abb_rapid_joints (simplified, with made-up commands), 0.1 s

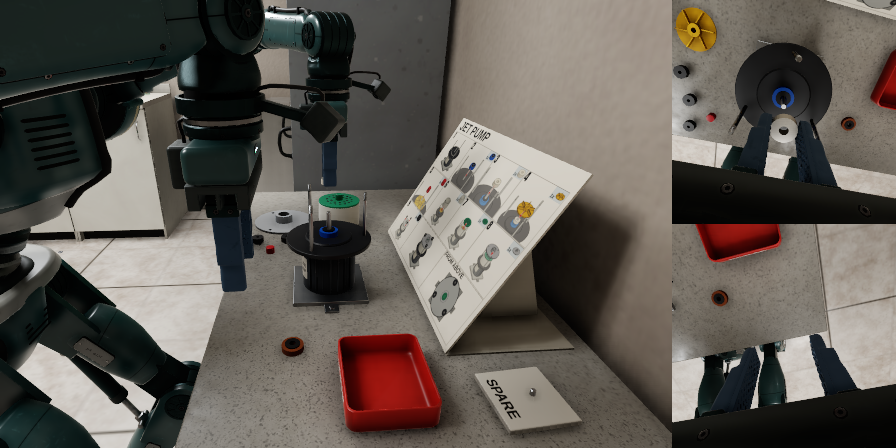R joints 114 62 -98 115 -74 96 -128, 392 -266 217, 0 1 -100, 1 -100 -1, 50. L joints 112 15 -104 80 112 -86 62, 493 34 209, 0 0 -100, 1 -100 0, 25. Torso joints 327. Base. Camera 462 -614 404, 6 92 -40, 100 -6 0
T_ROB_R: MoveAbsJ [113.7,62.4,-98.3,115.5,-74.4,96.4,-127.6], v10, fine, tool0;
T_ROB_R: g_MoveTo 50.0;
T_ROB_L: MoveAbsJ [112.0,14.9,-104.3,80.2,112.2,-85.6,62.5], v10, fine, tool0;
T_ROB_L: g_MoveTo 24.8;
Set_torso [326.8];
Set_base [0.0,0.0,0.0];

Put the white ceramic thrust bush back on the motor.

T_ROB_L: MoveAbsJ [109.0,15.1,-105.5,81.8,109.7,-82.8,63.6], v200, fine, tool0;
T_ROB_L: g_MoveTo 0.0;
Set_base [0.1,0.0,0.0];
